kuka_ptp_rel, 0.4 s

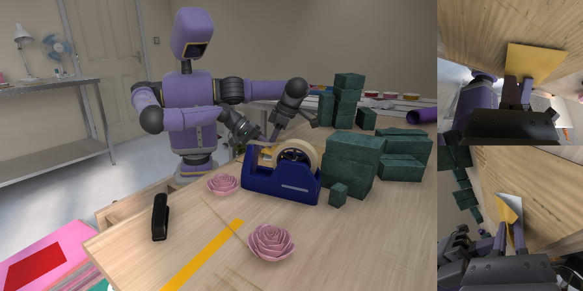R joints 96 -11 -96 105 -142 56 152, 282 252 186, 28 74 -61, -22 -57 -79, 13. L joints 130 99 -106 123 113 -99 -82, 256 280 204, -12 -33 -94, 94 -35 0, 0. Torso joints 153. Camera 1005 76 498, -93 3 -38, 5 100 -5

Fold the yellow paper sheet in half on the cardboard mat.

L: PTP_REL {A1 -0.09, A2 1.01, A3 -5.20, A4 0.77, A5 -0.09, A6 4.24, A7 -1.44}
